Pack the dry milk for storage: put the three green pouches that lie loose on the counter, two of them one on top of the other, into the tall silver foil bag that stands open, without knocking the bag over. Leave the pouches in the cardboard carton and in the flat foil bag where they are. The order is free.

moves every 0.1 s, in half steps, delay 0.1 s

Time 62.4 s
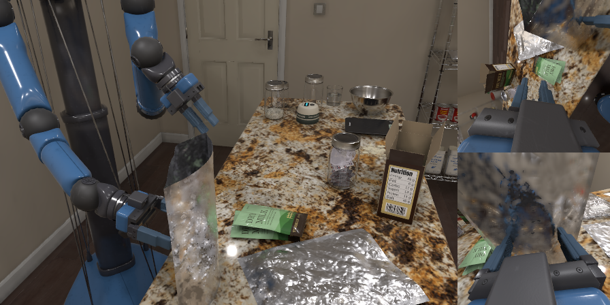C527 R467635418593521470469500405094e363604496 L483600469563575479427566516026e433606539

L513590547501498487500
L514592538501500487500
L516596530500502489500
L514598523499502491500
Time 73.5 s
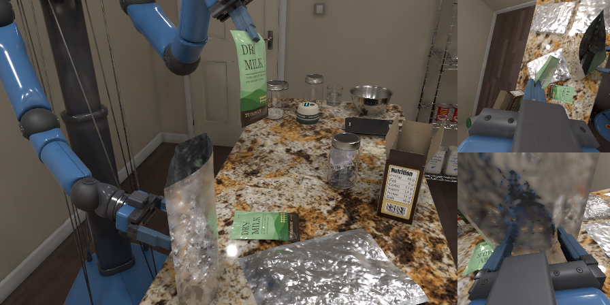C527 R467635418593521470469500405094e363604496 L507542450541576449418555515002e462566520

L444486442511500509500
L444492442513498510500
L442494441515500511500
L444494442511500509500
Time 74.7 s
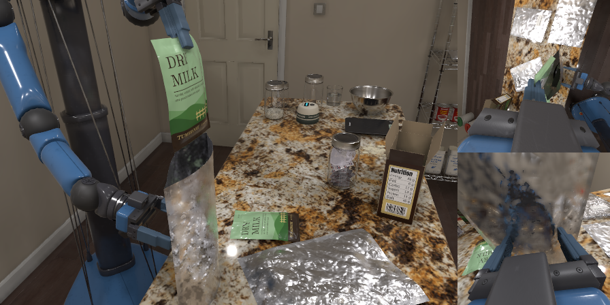C527 R467635418593521470469500405094e363604496 L476539415532586461412542522002e442529505

L491496490
hold
hold
L499498502500502500500
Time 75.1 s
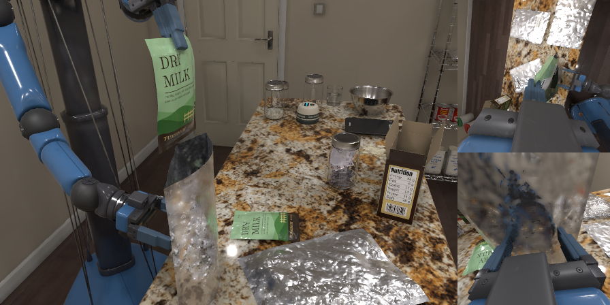C527 R467635418593521470469500405094e363604496 L475539413532586461412542522002e440525505

hold
hold
hold
hold
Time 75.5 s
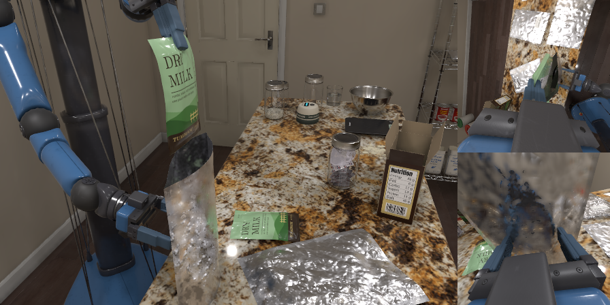C527 R467635418593521470469500405094e363604496 L475539413531586461412542523002e440525505

hold
hold
hold
hold
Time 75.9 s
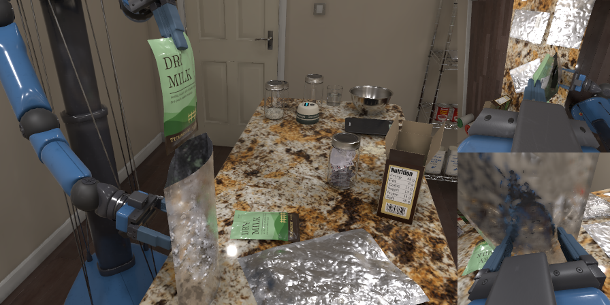C527 R467635418593521470469500405094e363604496 L475539413531586461412542523002e440525505

hold
hold
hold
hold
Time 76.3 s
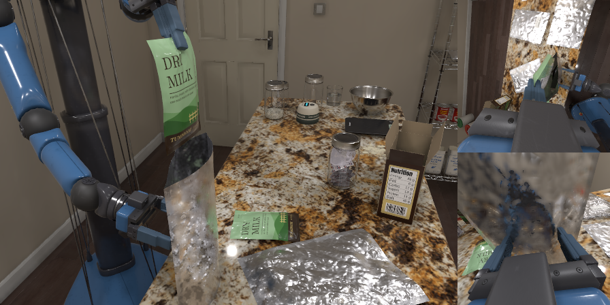C527 R467635418593521470469500405094e363604496 L475539413531586461412542523002e440525505

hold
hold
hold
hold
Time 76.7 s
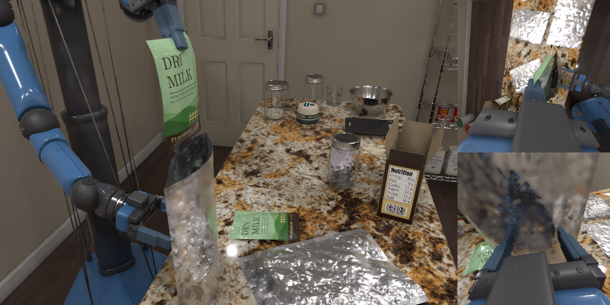C527 R467635418593521470469500405094e363604496 L475539413531586461412542523002e440525505

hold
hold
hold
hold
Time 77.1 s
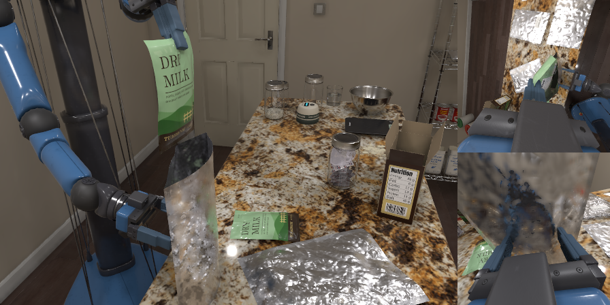C527 R467635418593521470469500405094e363604496 L475539413531586461412542523002e440525505

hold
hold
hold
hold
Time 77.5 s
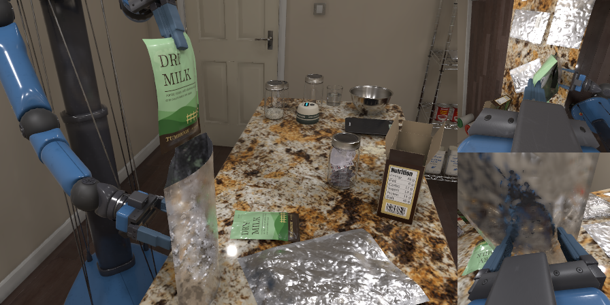C527 R467635418593521470469500405094e363604496 L475539413531586461412542523002e440525505

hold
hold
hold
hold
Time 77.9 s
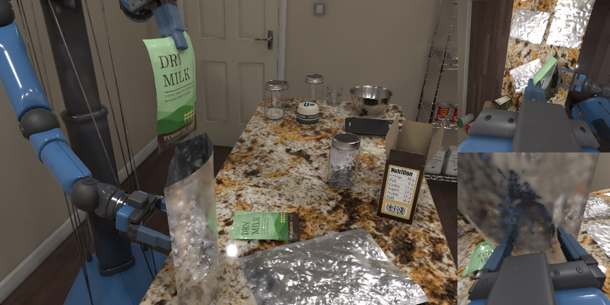C527 R467635418593521470469500405094e363604496 L475539413531586461412542523002e440525505

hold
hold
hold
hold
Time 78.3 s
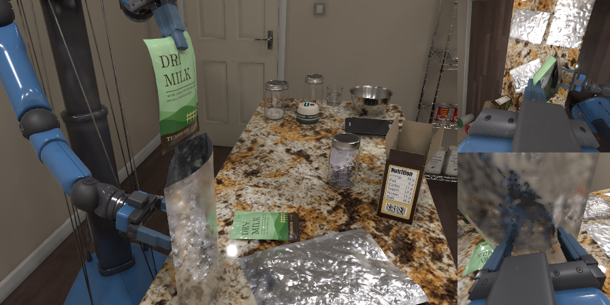C527 R467635418593521470469500405094e363604496 L475539413531586461412542523002e440525505

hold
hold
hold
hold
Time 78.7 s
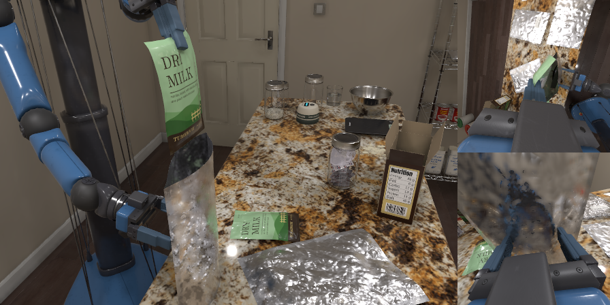C527 R467635418593521470469500405094e363604496 L475539413531586461412542523002e440525505

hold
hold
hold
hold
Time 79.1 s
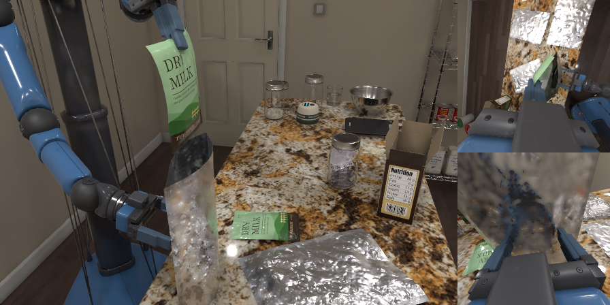C527 R467635418593521470469500405094e363604496 L475539413531586461412542523002e440525505

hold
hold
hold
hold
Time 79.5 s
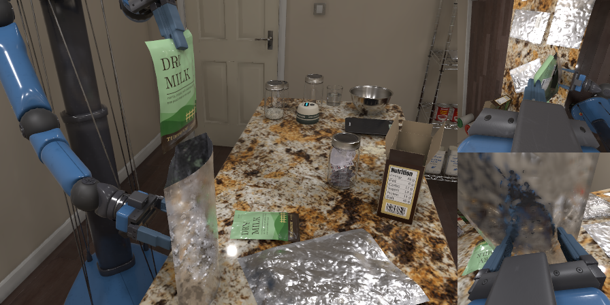C527 R467635418593521470469500405094e363604496 L475539413531586461412542523002e440525505

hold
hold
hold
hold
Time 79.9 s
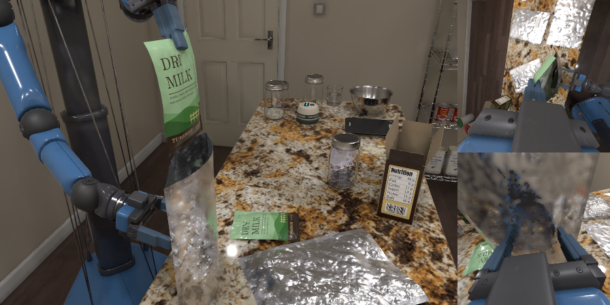C527 R467635418593521470469500405094e363604496 L475539413531586461412542523002e440525505

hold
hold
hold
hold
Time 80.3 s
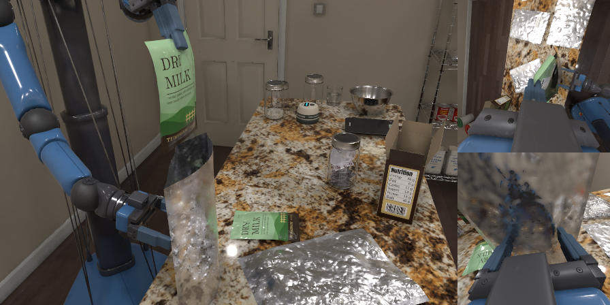C527 R467635418593521470469500405094e363604496 L475539413531586461412542523002e440525505

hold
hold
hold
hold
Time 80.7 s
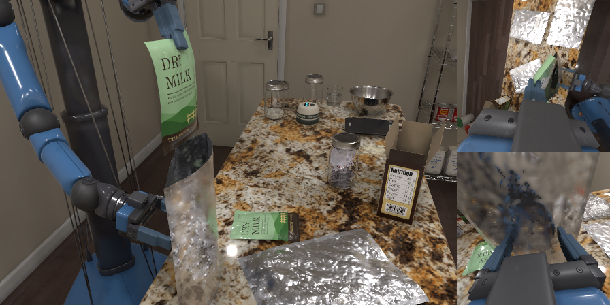C527 R467635418593521470469500405094e363604496 L475539413531586461412542523002e440525505

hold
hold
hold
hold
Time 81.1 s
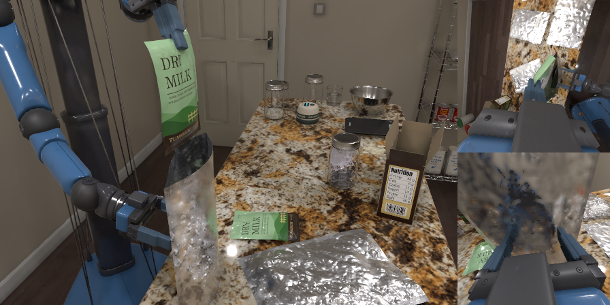C527 R467635418593521470469500405094e363604496 L475539413531586461412542523002e440525505

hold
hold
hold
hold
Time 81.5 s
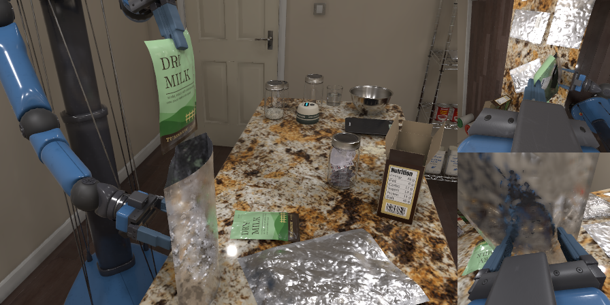C527 R467635418593521470469500405094e363604496 L475539413531586461412542523002e440525505

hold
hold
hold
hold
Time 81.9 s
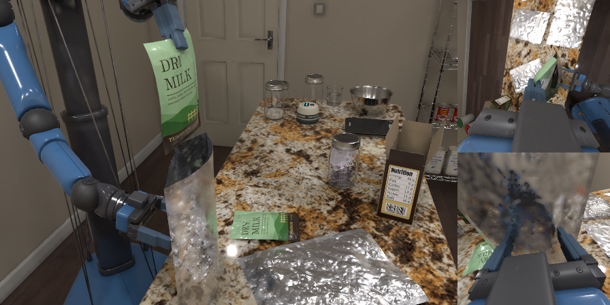C527 R467635418593521470469500405094e363604496 L475539413531586461412542523002e440525505

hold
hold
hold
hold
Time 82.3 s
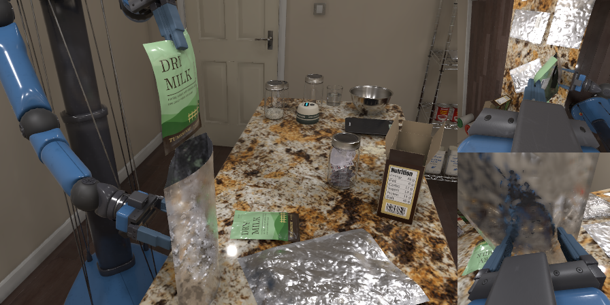C527 R467635418593521470469500405094e363604496 L475539413531586461412542523002e440525505

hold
L503504503499500502500
L507510505500498504500
L511518505501498507500
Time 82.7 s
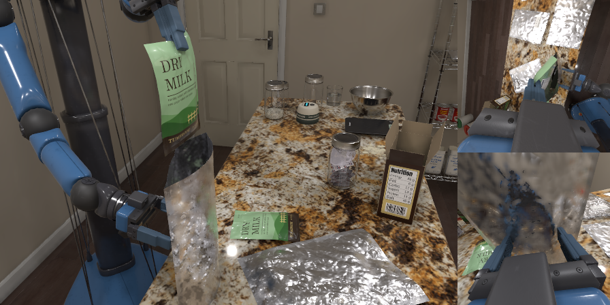C527 R467635418593521470469500405094e363604496 L475539414531587461412541522002e441526505

L513524505503500508500
L511534505502502510500
L507538505502502510500
L503542503502502510500
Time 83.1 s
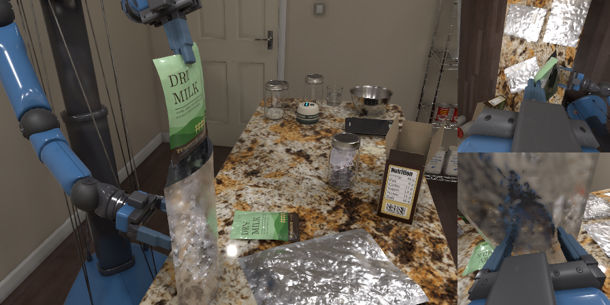C527 R467635418593521470469500405094e363604496 L478546415525589462409535523002e444528506

L500544500502502512500
L496548498502504512500
L494552498501506509500
L493556495499506508500
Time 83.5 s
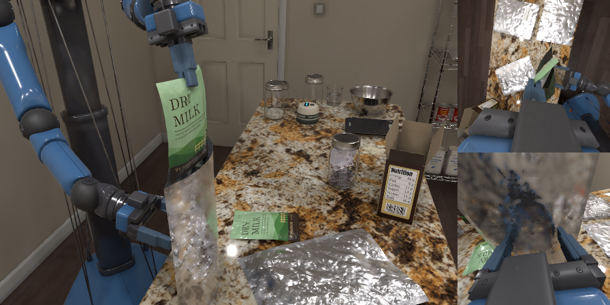C527 R467635418593521470469500405094e363604496 L478556414517591463407528526002e446533506

L492558492499504508500
L493558491499504508500
L493558491500504506500
L492554492498504504500
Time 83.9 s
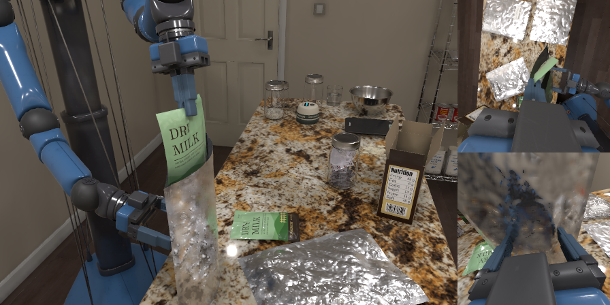C527 R467635418593521470469500405094e363604496 L476570412510592462407522529002e447540507

L494550493497504503500
L497548492495504502500
L497546492
L497544492496502500500
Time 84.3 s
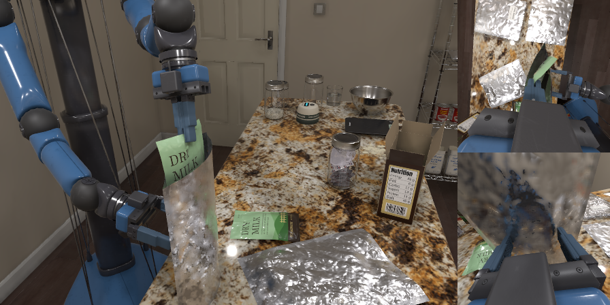C527 R467635418593521470469500405094e363604496 L475581410508591460407521531002e447547508

L496542494496502500500
L498534495
L500526496497502501500
L499516497
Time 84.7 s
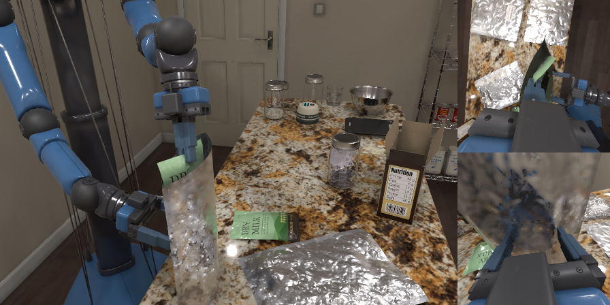C527 R467635418593521470469500405094e363604496 L475590409507590458408522531002e447552509

L498510499
hold
L499500502
hold
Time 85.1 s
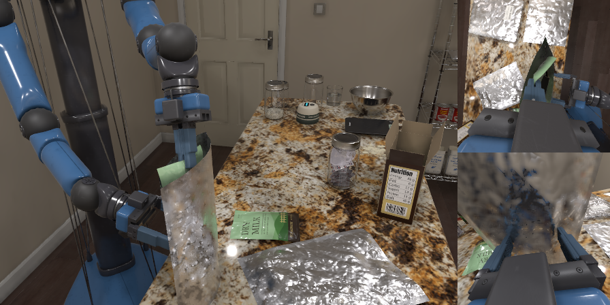C527 R467635418593521470469500405094e363604496 L475592408506590457408522532002e447553509

hold
hold
hold
hold
